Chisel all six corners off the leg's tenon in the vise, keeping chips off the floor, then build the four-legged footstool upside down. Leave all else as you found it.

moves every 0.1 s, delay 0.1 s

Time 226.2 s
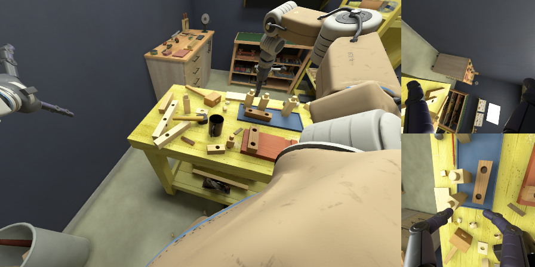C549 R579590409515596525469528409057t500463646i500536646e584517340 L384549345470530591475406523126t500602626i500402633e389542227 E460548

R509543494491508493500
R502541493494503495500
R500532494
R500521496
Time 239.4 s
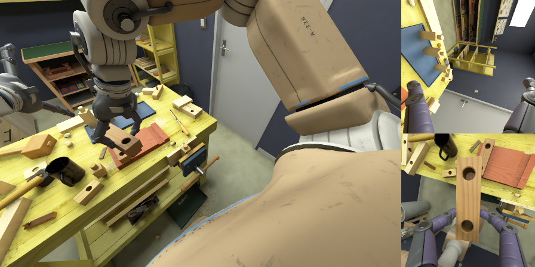C549 R449568308471596493553522582038t500473645i500528646e522494325 L386549345470530591475406523126t500602626i500402633e390542226 E460548

B503497484
B503497483
B503497482
B502497482
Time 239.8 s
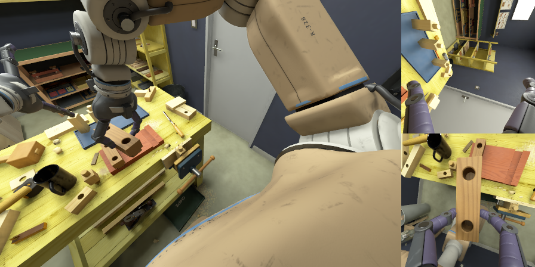C549 R449568308471596493553522582038t500473645i500528646e522494325 L386549345470530591475406523126t500602626i500402633e390542226 E460548

B502497483
B503497482
B503497482
B502497483
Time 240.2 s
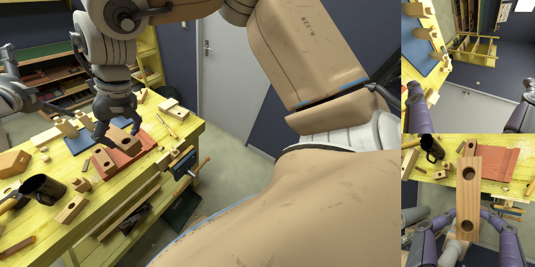C549 R449568308471595493553522582038t500473645i500528646e522494325 L386549345470530591475406522126t500602626i500402633e390542226 E460548

B502497485
B503498485
B502498486
B502498487
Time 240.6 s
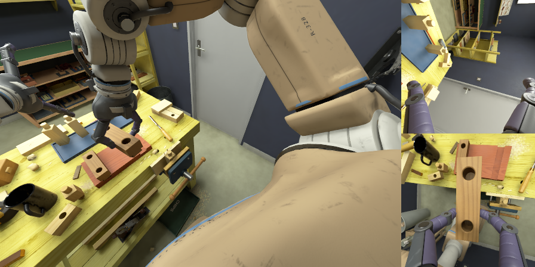C549 R449568308471595493553522582038t500473645i500528646e522494325 L386549345470530591475406523126t500602626i500402633e390542226 E460548

B502498489
B502498490
B501499491
B501499492
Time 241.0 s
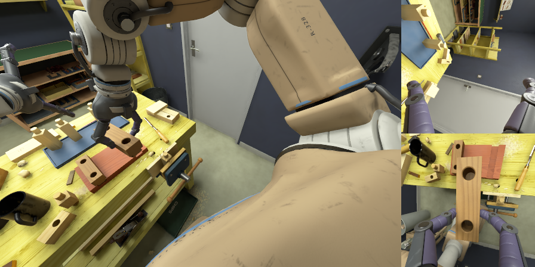C549 R449568308471596493553522582038t500473645i500528646e523494325 L386549345470530591475406523126t500602626i500402633e390542227 E460548

B501499494
B501499496
hold
hold
